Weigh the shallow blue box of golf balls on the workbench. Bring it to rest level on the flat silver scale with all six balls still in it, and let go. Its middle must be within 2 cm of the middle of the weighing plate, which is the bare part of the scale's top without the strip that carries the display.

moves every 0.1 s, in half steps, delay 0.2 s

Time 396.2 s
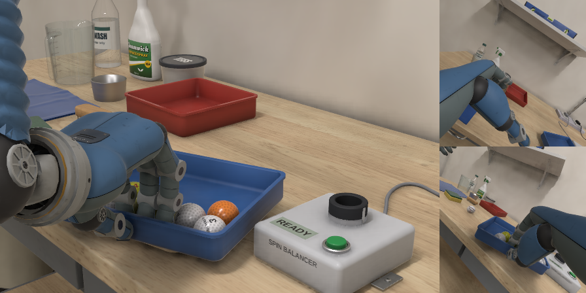C520 R469592438516586548535449579000t528562697i538588700m507586699r479587693e426462423 L378544523589541479473511404154t526517696i537333699m507332700r478331694e306429542

R498500499498500501500
R498502499493500504500t499518494i499486495m500494497r500499500
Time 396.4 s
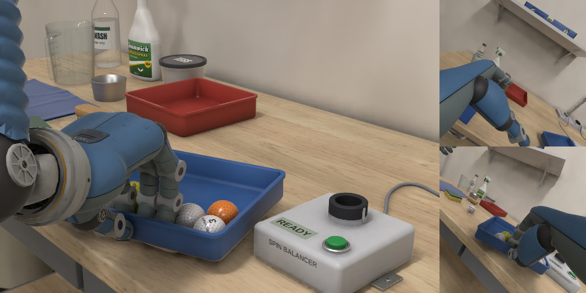C520 R469592438516586548535449579000t528562697i538588700m507586699r479587693e426462423 L378544523589541479473511404154t526517696i537333699m507332700r478331694e306429542

Rt500506498i500495498m500498499
Rt500499500i500501500m500501500r500501500
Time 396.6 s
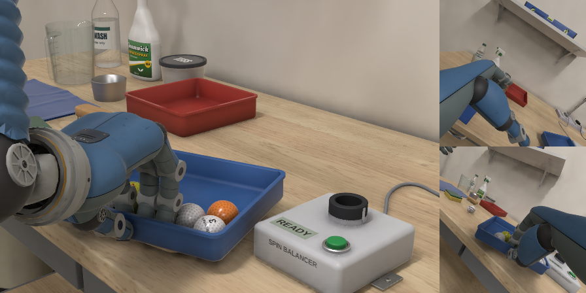C520 R469592438516587547536450579000t528562697i538588700m507586699r479587693e425461423 L378544523589541479473511404154t526517696i537333699m507332700r478331694e306429542

Rt500498500i500502500m500502500r500502500
Rt500496500i500502500m500503500r500503500
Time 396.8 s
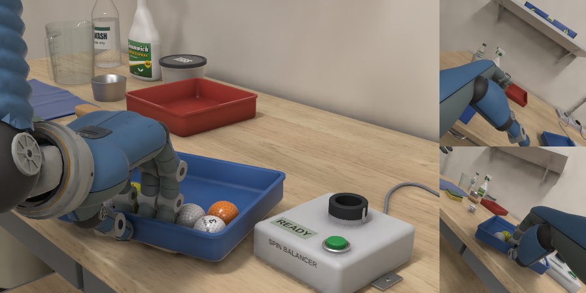C520 R469592438514588545536453580001t528562697i538590700m507587700r478588693e425460424 L378544523589541479473511404154t526517696i537333699m507332700r478331694e306429542

Rt500496500i500502499m500503499r500504500
hold
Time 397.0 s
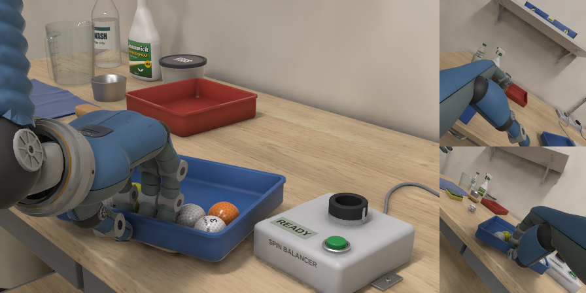C520 R469592438514588545536453580003t528561697i538591700m507589700r478589693e425460424 L378544523589541479473511404154t526517696i537333699m507332700r478331694e306429542

Rt500499500i500501500m500501500
R496494499t500496500i500505500m500506500r500505500
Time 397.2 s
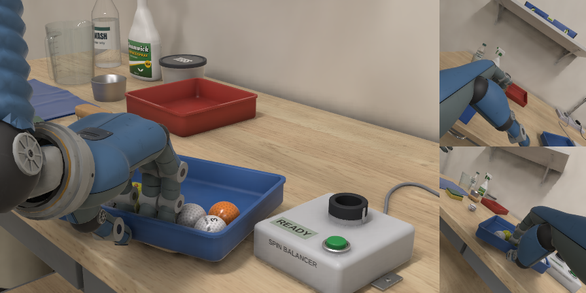C520 R469593437514588545536453580008t528558697i538593700m507591699r478592693e425461424 L378544523589541479473511404154t526517696i537333699m507332700r478331694e306429542

R496484501t499495501r500505500
R496470501i499503500r500504500
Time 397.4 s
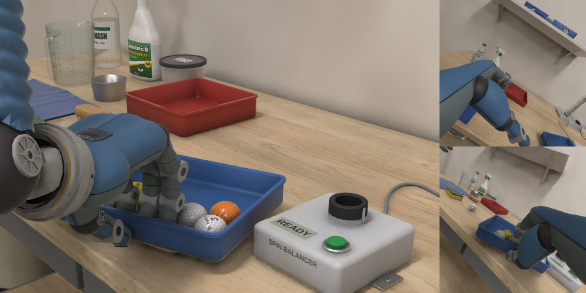C520 R469593437514588545536453580010t528557697i538594700m507592699r478593693e425461424 L378544523589541479473511404154t526517696i537333699m507332700r478331694e306429542

R498448501r500502500
R497432497499500502500m500501501
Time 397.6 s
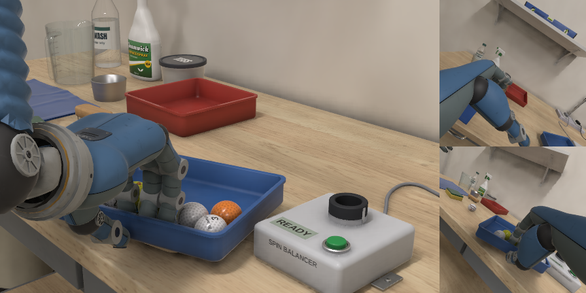C520 R469592437514588545536453580016t527554697i538597700m507596699r478596693e425461424 L378544523589541479473511404154t526517696i537333699m507332700r478331694e306429542

R494416491t500499500
R488410487e472436504
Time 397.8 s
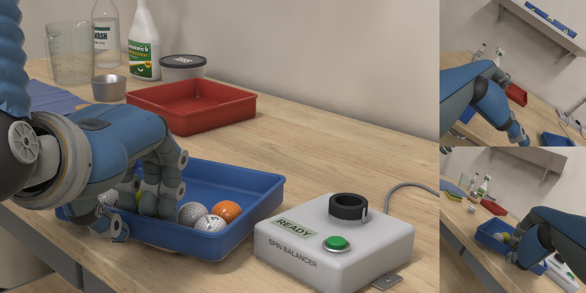C520 R469589437515588545537453580019t527552698i537598700m507597699r478598693e424457424 L378544523589541479473511404154t526517696i537333699m507332700r478331694e306429542

R483420476
R481438468
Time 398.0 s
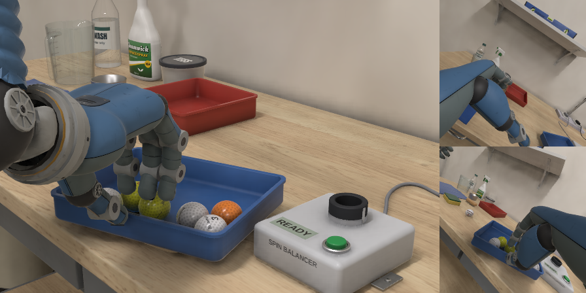C520 R468582437514588545537453580020t527552698i537598700m507598700r478598693e422451424 L378544523589541479473511404154t526517696i537333699m507332700r478331694e306429542

R481460468
R484474473
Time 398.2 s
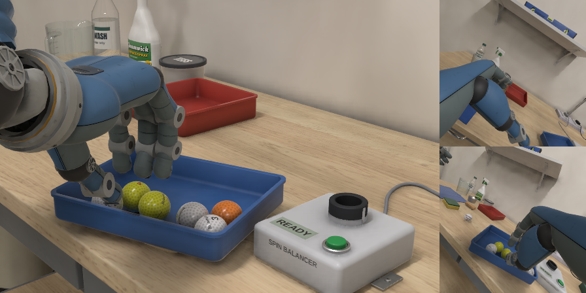C520 R467573434514588544537454580020t527552698i537598700m507598700r478598693e419443424 L378544523589541479473511404154t526517696i537333699m507332700r478331694e306429541

R489488482
hold
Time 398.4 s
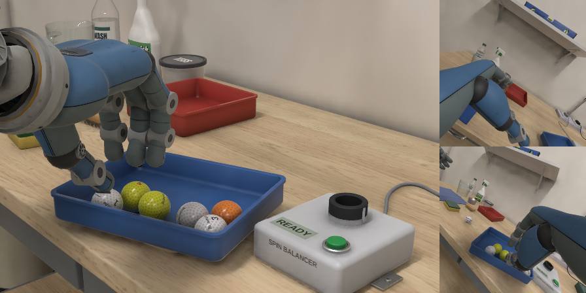C520 R465569431514588545537453580020t527552698i537598700m507598700r478598693e419441423 L378544523589541479473511404154t526517696i537333699m507332700r478331694e306428541

hold
hold
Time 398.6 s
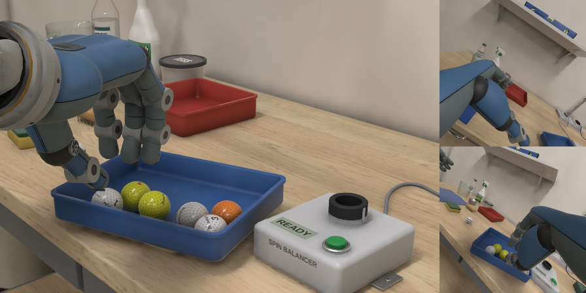C520 R465569430514588545537453580021t527552698i537598700m507598700r478598693e419441422 L378544523589541479473511404154t526517696i537333699m507332700r478331694e306428541

hold
hold
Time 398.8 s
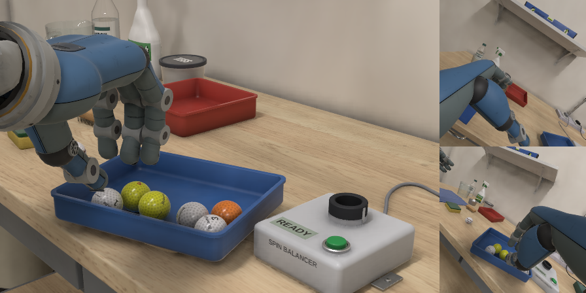C520 R465569430514588545537453580021t527552698i537598700m507598700r478598693e419441422 L378544523589541479473511404154t526517696i537333699m507332700r478331694e306428541

R496498499
R496500499
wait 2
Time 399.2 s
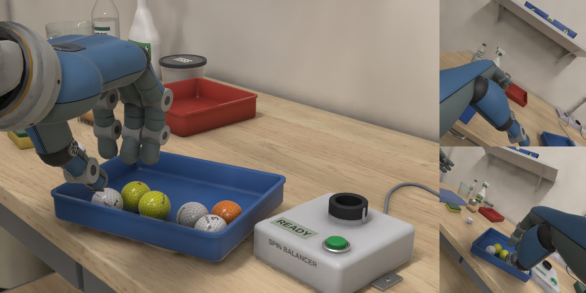C520 R465569430513588545537453580021t527552698i537598700m507598700r478598693e419441422 L378544523589541479473511404154t526517696i537333699m507332700r478331694e306428541

hold
hold
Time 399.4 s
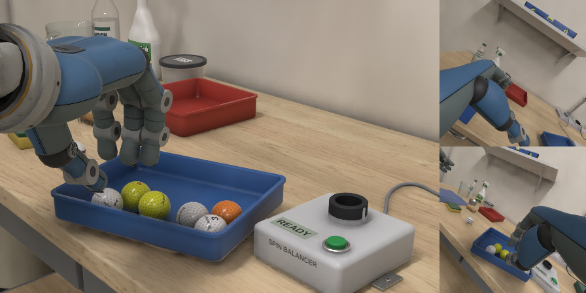C520 R465569430513588545537453580021t527552698i537598700m507598700r478598693e419441422 L378544523589541479473511404154t526517696i537333699m507332700r478331694e306428541

hold
hold
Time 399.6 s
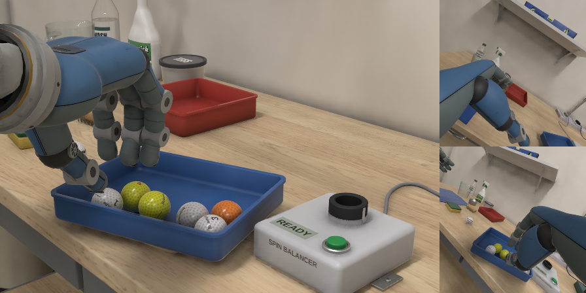C520 R465569430513588545537453580021t527552698i537598700m507598700r478598693e419441422 L378544523589541479473511404154t526517696i537333699m507332700r478331694e306428541

hold
hold
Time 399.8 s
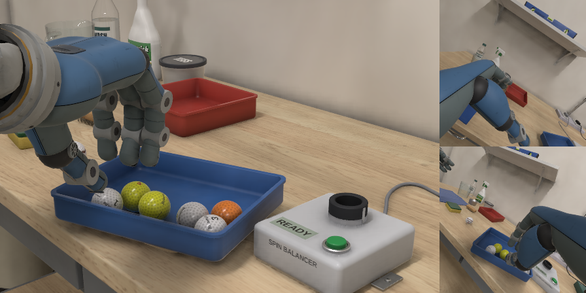C520 R465569430513588545537453580021t527552698i537598700m507598700r478598693e419441422 L378544523589541479473511404154t526517696i537333699m507332700r478331694e306428541

hold
hold
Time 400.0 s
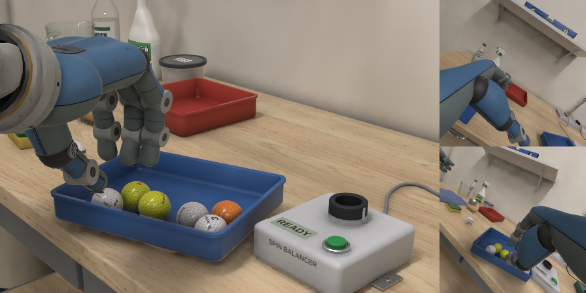C520 R465569430513588545537453580021t527552698i537598700m507598700r478598693e419441422 L378544523589541479473511404154t526517696i537333699m507332700r478331694e306428541

hold
